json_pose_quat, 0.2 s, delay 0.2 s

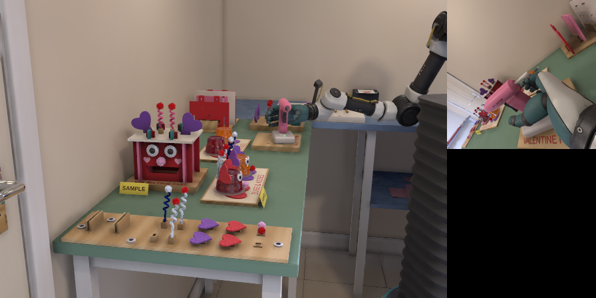R 591 -213 104, 50 86 -7, 87 -50 3, 76, tips 15 1 125, 21 92 125, 4 93 125, -12 93 122, -27 90 109. Base. Camera 1026 1367 434, -14 -95 -27, -99 14 0
{"arm": {"position": [0.591, -0.213, 0.104], "rotation": [0.333, -0.628, -0.375, -0.595], "gripper": 0.076, "thumb": [0.015, 0.001, 0.125], "index": [0.021, 0.092, 0.125], "middle": [0.004, 0.093, 0.125], "ring": [-0.012, 0.093, 0.122], "little": [-0.027, 0.090, 0.109]}, "base": [0.000, 0.000, 0.000]}

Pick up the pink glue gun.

{"arm": {"position": [0.596, -0.204, 0.102], "rotation": [0.336, -0.626, -0.377, -0.593], "gripper": 0.077, "thumb": [0.015, 0.001, 0.124], "index": [0.021, 0.093, 0.125], "little": [-0.028, 0.094, 0.107]}}
